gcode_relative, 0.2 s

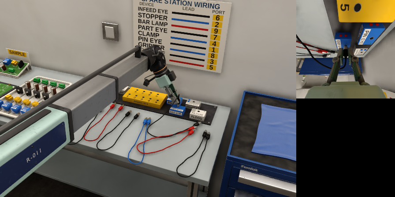R 959 -154 68, 3 -51 -86, 100 7 -1, 13. Base. Camera -130 -475 753, 79 33 -52, 39 -92 1

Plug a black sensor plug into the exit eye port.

G91 G1 X-0.1 Y0.1 Z-7.6 A0.0 B0.0 C0.0 S0.0
